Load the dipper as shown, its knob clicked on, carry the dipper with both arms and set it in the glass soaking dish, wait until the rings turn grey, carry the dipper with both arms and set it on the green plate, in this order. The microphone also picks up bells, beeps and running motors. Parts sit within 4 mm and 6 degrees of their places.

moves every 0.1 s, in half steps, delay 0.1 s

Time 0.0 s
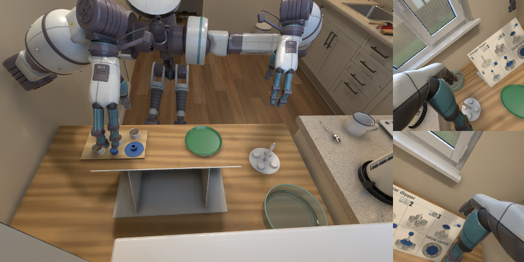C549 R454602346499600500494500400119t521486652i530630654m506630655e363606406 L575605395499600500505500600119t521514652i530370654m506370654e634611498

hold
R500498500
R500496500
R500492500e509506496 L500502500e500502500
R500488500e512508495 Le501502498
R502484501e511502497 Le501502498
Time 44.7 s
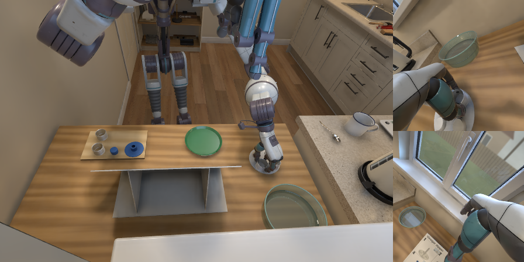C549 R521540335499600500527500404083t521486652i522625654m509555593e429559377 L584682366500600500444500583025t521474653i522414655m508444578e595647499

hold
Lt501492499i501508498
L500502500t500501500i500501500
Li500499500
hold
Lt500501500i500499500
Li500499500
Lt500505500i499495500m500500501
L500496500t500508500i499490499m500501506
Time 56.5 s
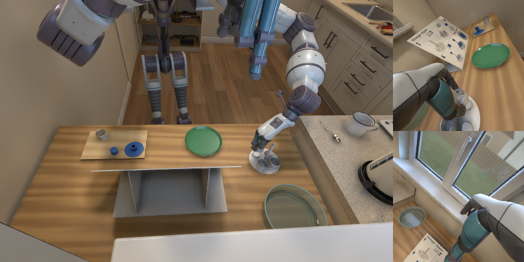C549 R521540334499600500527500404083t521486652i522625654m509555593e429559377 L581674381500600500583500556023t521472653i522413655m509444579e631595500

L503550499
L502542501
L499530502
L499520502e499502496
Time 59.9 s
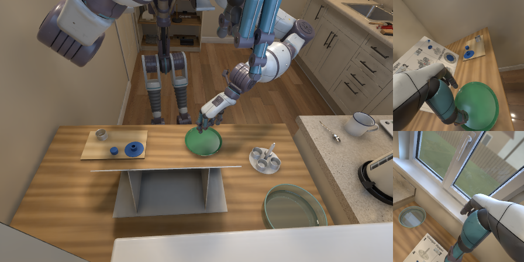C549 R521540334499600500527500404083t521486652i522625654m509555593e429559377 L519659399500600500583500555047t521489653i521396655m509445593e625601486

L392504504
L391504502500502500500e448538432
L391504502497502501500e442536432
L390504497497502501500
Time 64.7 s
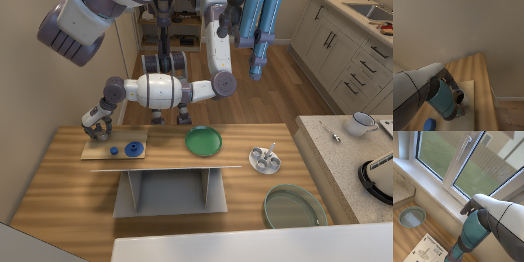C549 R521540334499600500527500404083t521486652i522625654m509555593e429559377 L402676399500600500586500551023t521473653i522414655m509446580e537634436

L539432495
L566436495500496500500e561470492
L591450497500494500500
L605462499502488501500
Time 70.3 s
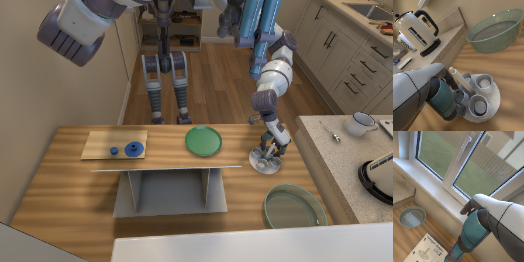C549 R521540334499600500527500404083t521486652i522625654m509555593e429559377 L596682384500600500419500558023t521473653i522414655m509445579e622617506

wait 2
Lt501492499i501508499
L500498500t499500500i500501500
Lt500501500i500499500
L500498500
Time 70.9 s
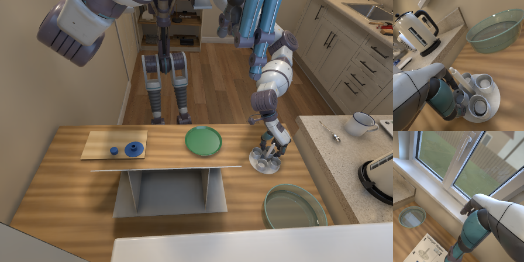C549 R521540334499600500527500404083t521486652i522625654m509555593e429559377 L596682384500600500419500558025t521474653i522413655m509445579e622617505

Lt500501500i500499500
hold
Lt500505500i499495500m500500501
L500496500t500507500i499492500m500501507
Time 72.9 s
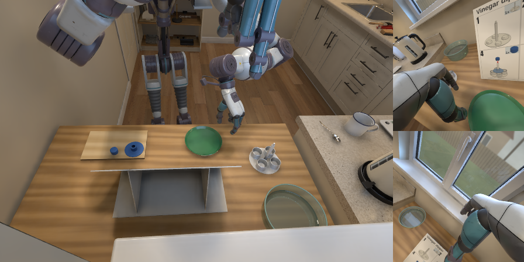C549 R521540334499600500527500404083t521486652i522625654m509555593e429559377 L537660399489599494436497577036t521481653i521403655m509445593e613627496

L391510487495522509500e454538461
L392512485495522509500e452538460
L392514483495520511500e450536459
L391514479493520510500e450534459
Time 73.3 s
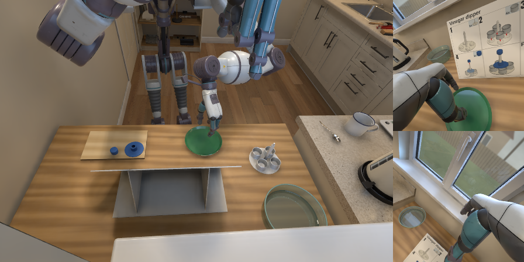C549 R521540334499600500527500404083t521486652i522625654m509555593e429559377 L514662397482598493449497586036t521481653i521403655m509445593e603635486

L392514477493520510500e445532460
L394516476493520508500e443530459
L394514476495518509500e442528459
L393514473495518509500e439526460
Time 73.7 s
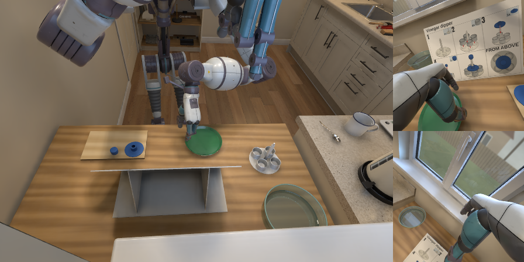C549 R521540334499600500527500404083t521486652i522625654m509555593e429558377 L491665392475597492462498592036t521481653i521403655m509445593e590641477

L393512473493518508500e437524460
L393512475493516508500e437522460
L396510478496514507500e433520460
L400508477496510505500e430518462
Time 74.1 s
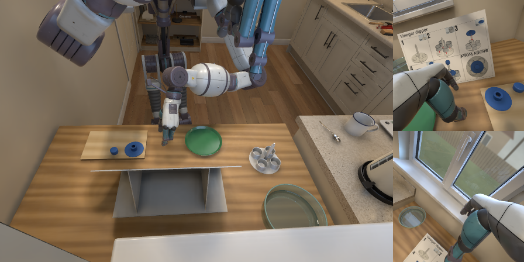C549 R521540334499600500527500404083t521486652i522625654m509555593e429559377 L468667388469595493474499596036t521481653i521403655m509445593e576646468

L411504483496506505500e433514465
L425506492
L445502494
L463500497
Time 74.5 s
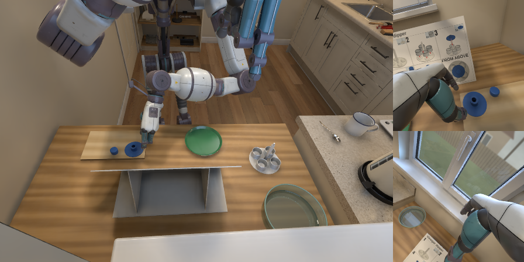C549 R521540334499600500527500404083t521486652i522625654m509555593e429559377 L450668384467594492477500597036t521481653i521403655m509445593e564649462

L482500499
hold
hold
hold
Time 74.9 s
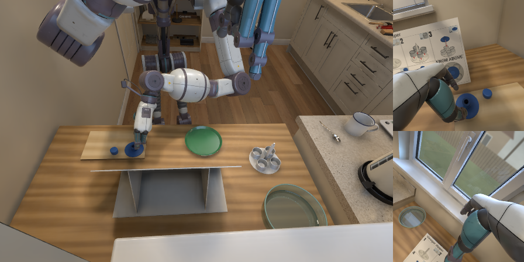C549 R521540335499600500527500404083t521486652i522625654m509555593e429559377 L447668384467594492477500597036t521481653i521403655m509445593e561649461

hold
L496510501t500498500i500503500
L492522500t500495500i501507500
L486534498t500491500i501510500e492506504
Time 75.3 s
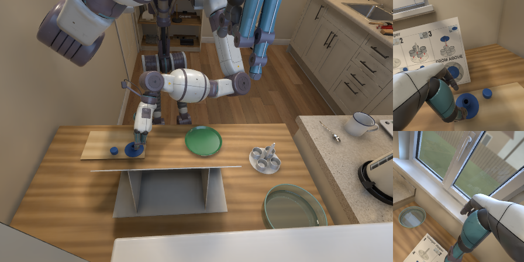C549 R521540334499600500527500404083t521486652i522625654m509555593e429559377 L446671384467594492477500597031t521478653i522408655m509445593e561650462

L485538495t500489500i501511500
L487536496t500489500i501511500
L490532499t500490500i501507500
L492524498t500491500i501507500
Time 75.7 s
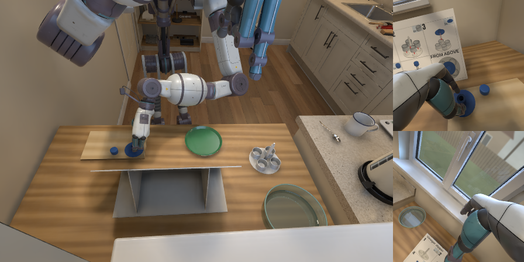C549 R521540334499600500527500404083t521486652i522625654m509555593e429559377 L443677383467594492477500597014t521467653i523419655m509445593e558652463

L494518500t501499499i501505499
L496510501t501494498i502512497m500500497
Lt502487495i503518494m500501496
Lt502483495i503519494
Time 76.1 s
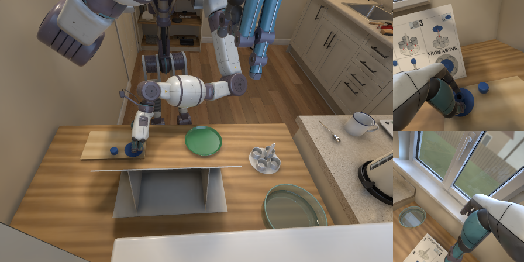C549 R521540335499600500527500404083t521486652i522625654m509555593e429559377 L442680383467594492477500597010t522465653i524422655m509446590e558652464

Lt502482495m500500496
Lm500500496
Lm500500496
Lm500500496
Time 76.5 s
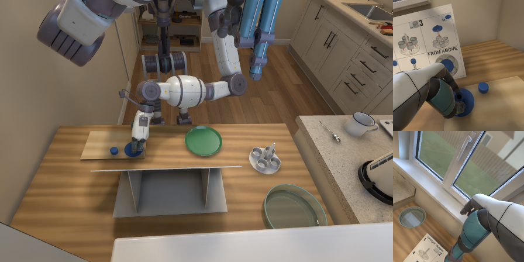C549 R521540334499600500527500404083t521486652i522625654m509555593e429559377 L442680383466594492477500597010t522465652i524423654m509446585e558652464

hold
Lm500500496
hold
L500498500m500499497
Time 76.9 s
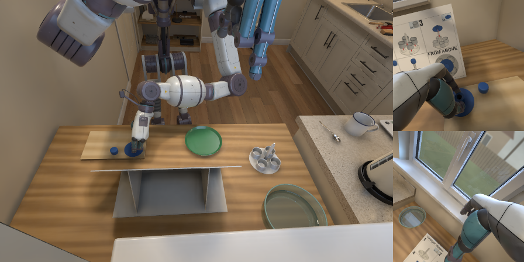C549 R521540334499600500527500404083t521486652i522625654m509555593e429559377 L442680383466594492477500597010t522465652i524423654m509446581e558652464

L500482500
L503462499e503486482
L515440498e515478478
L535428500t502488498i501512497m500499499e529476482
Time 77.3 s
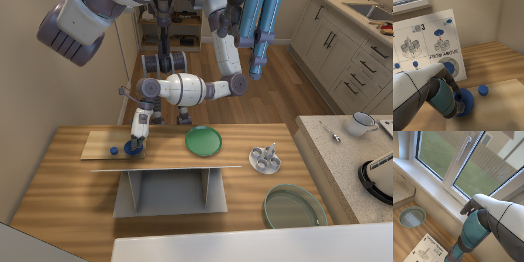C549 R521539334499600500527500404083t521486652i522625654m509555593e429558377 L443673383466594492477500597010t521465652i524423654m509445580e559650461

L565432501t502490498i501510497e552474495
L588442500t503488498i502512497e572470510
L601450498t503486497i502514496e584466520
L606456497502502501500t503484496i503516495e587466525
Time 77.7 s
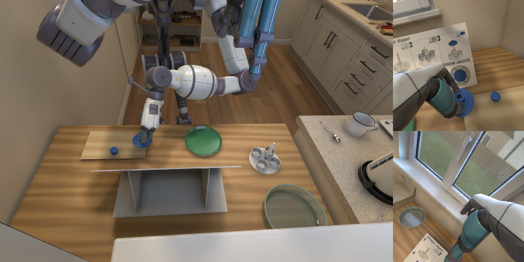C549 R521539334499600500527500404083t521486652i522625654m509555593e429558377 L460660383466594492477501597011t521465653i524423655m509444579e572644463

L606462497t503482495i503518494e587464531
L606464495t502485496i502515495e586462535
L607464493t502487497i501513496e584456539
L608470496t503486496i502515495e583456542
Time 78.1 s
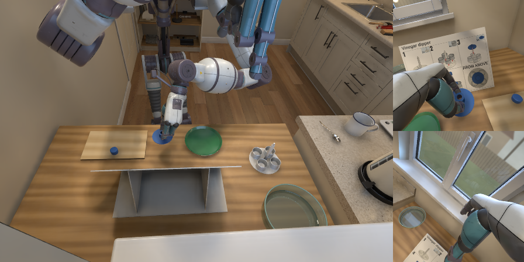C549 R521540334499600500527500404083t521486652i522625654m509555593e429558377 L485652382466594493478500598011t521465653i523423655m509444579e590636470

L609472494500502500500t502491498i501509498e580454546
L609472494t502493498i501507498e577452549
L611474494e574450552
L611476493i501508498e569450555
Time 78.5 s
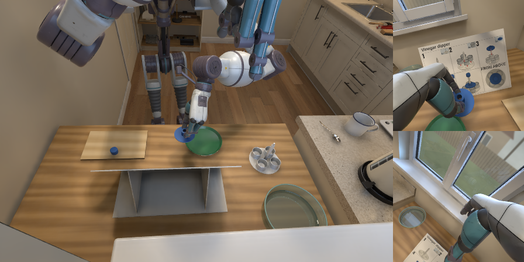C549 R521540334499600500527500404083t521486652i522625654m509555593e429559377 L505647381466594493479500598012t522465653i523422655m509444579e607626480

L609478492t501491498i501509498e564448557
L609478492i501510498
L611482493500502500500t502489498i502512497
L612488495t502487497i502513496
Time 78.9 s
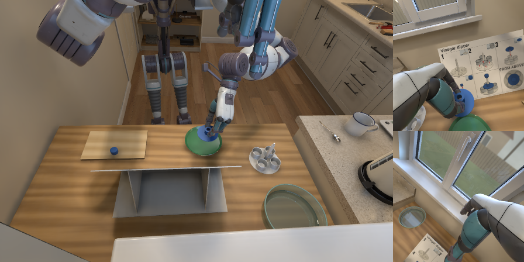C549 R521540335499600500527500404083t521486652i522625654m509555593e429558377 L528643379466594493480500598011t522465653i523423655m509444579e619616492

L613488493t502485496i502515495
L611488493t502483495i502517494e542448555
L611492494t502482495i503517494e538448554
L612494495e532452552
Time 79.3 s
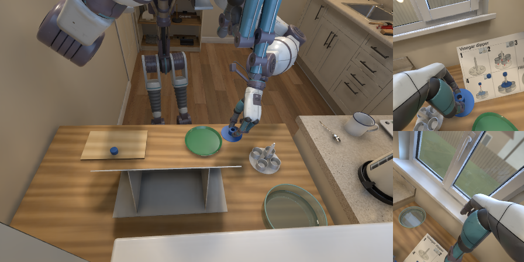C549 R521540334499600500527500404083t521486652i522625654m509555593e429559377 L551641377466594493480500598011t521465653i524423655m509444579e628605503

L612498497
L611502499
L611506499
L611508499498502499500
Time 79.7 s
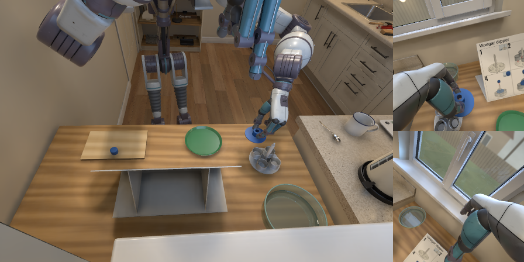C549 R521540334499600500527500404083t521486652i522625654m509555593e429559377 L575641377466594494480499598011t521465653i524423655m509444579e633597513

L609514500
L604518503
L591518505
L574516504e507482517
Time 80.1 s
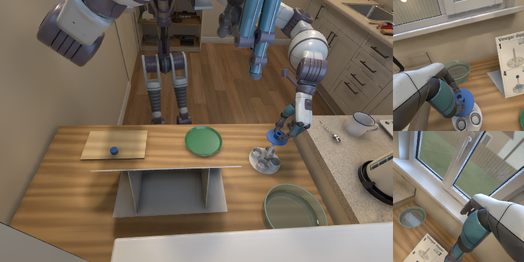C549 R521540334499600500527500404083t521486652i522625654m509555593e429559377 L596644377466594493481500598011t521465653i524423655m509444579e635593519

L551514503
L535510502
L518506503t504484496i502515495
Lt503490498i501509498
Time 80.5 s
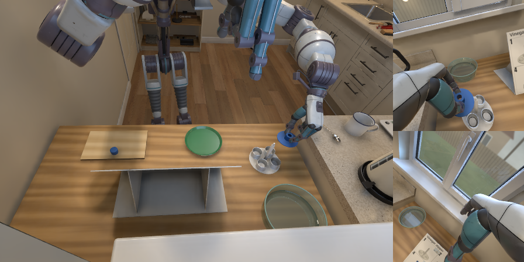C549 R521540334499600500527500404083t521486652i522625654m509555593e429559377 L604647377466594493481500598011t521465653i524423655m509444579e635591521

Lt503493498i500507498
L498500499i501507498
hold
Lt501492499
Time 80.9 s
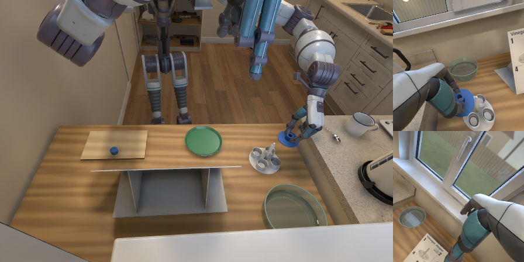C549 R521540334499600500527500404083t521486652i522625654m509555593e429559377 L604647377467594493481500598012t523465653i523422655m509444579e635591521

hold
hold
L485502495
L467504492
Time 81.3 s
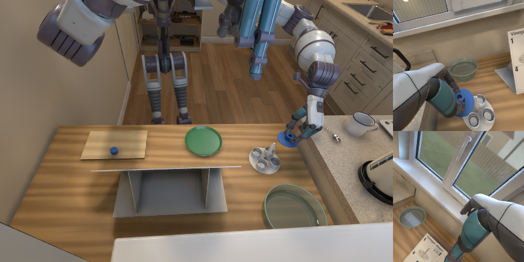C549 R521540335499600500527500404083t521486652i522625654m509555593e429559377 L603647377467594493481500598012t522465653i523422655m509444579e635592521

L453506490
L451508489
L453516490
L463524493
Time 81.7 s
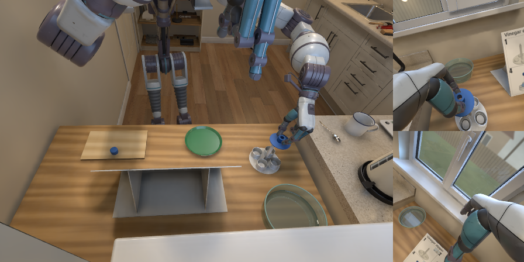C549 R521540334499600500527500404083t521486652i522625654m509555593e429559377 L593649375467594493481500598012t522465653i523422655m509444579e634595517

L480530496
L494532498
L500530500
L500522500
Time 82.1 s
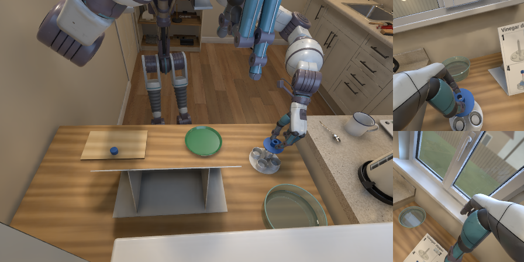C549 R521540334499600500527500404083t521486652i522625654m509555593e429559377 L591655375466594493481500598012t522465653i523422655m509444579e633599516

L500510500
hold
hold
L500520500
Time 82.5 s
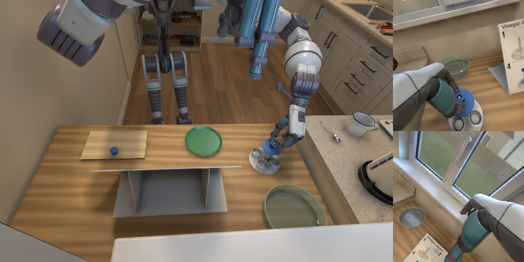C549 R521540334499600500527500404083t521486652i522625654m509555593e429559377 L591657375467594493481500598012t522465653i523422655m509444579e632599516

L500542500
L500560500t500491498i501508498
L500560500t500492498
L500556500
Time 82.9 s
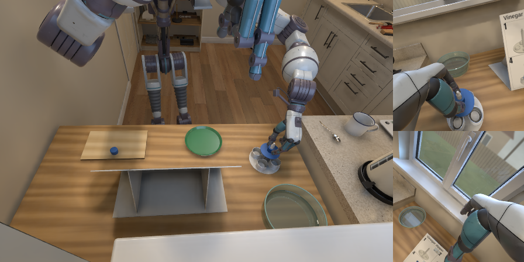C549 R521540334499600500527500404083t521486652i522625654m509555593e429559377 L591669374466594494481500598012t521465653i523422655m509444579e631603516

L499546502t501492498e495512496
L499532502
L500520500
L498512499
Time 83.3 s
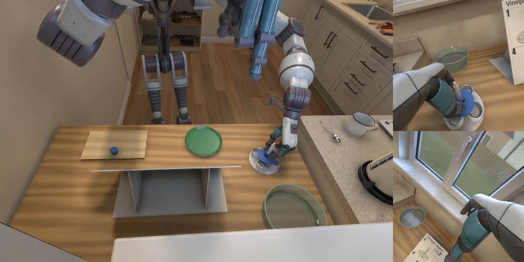C549 R521540334499600500527500404083t521486652i522625654m509555593e429559377 L591674375466594493481500598011t521465653i523422655m509444579e630605515

hold
Lt502491498
Lt502490497i502510497
Lt501491498i501509498
L500502500t500497499i500503499
L500500500t500501500i500499500
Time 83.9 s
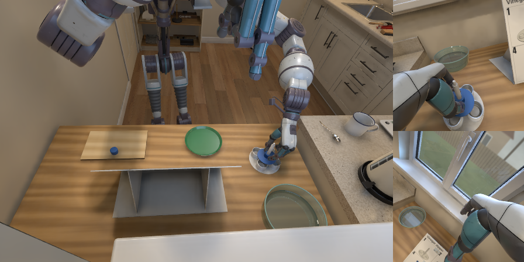C549 R521540334499600500527500404083t521486652i522625654m509555593e429559377 L591675375467594493481500598013t521466653i523421655m509444579e630606515

Li500499500
Lt500501500i500499500
Lt500501500i500499500
Lt500503500i499497500
Lt500507501i499491500m500501504
L502498501t500510501i498489500m500502508
L514490502t500511500i499488499m500502509
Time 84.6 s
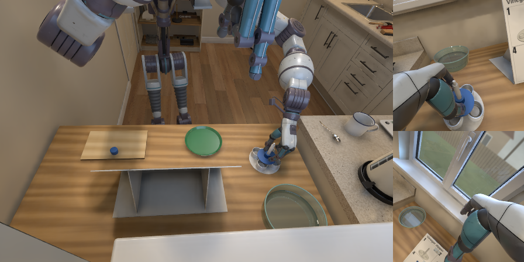C549 R521540334499600500527500404083t521486652i522625654m509555593e429559377 L591675375466594493481500598023t521473653i522413655m509445582e630606515

L531480508t500510500i499490500m500501509
L552468514t500506500m500500506
L559456525t500502500m500499504
L531446547
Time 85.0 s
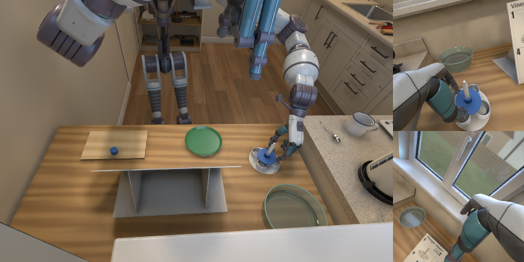C549 R521540334499600500527500404083t521486652i522625654m509555593e429559377 L600669377467594493481500598037t521482653i521403655m509446591e632600519

L489444568
L448452574m500500501
L425460567
L411470556
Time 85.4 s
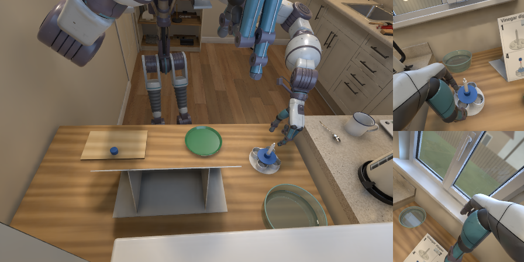C549 R521539335499600500527500404083t521486652i522625654m509555593e429559377 L593658392467594493481501598036t521481653i521403655m509445593e636589531

L406478546502502501500
L400484538
L396488531e497510495
L392490523501502503500
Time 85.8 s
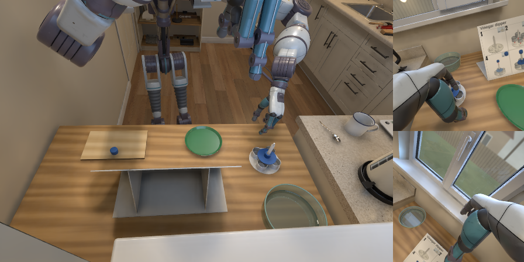C549 R521540334499600500527500404083t521486652i522625654m509555593e429559377 L572654400467594493481501598036t521481653i521403655m509445593e636589534

L392492519
L391500512502502501500
L392500504
L390502497500504500500
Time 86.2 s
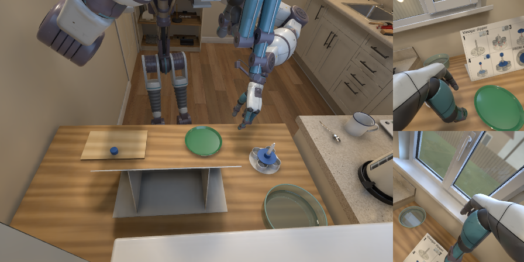C549 R521540335499600500527500404083t521486652i522625654m509555593e429558377 L550653403466594494482500598036t521481653i521403655m509445593e632600527

L389506495
L390508491e457580428
L391510487e452578424
L392510483500502500500
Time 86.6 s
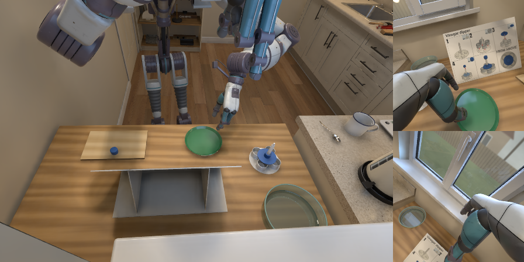C549 R521540335499600500527500404083t521486652i522625654m509555593e429559377 L527655402466594494483500599036t521481653i521403655m509445593e624617513

L393512480
L394514478500502500500
L393514475500502500500e426566421
L393516473e422558419
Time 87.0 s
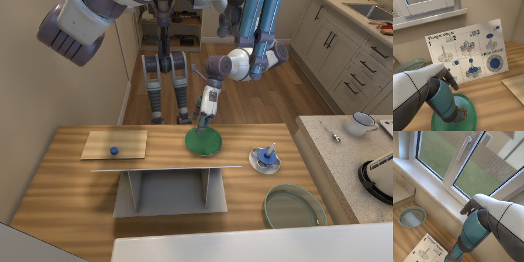C549 R521540334499600500527500404083t521486652i522625654m509555593e429559377 L504657397466594495485500599036t521481653i521403655m509445593e609632497

L396516470501502498500e419552425
L396518470e416548428
L397516468500502500500e414542432
L396520470e413540437
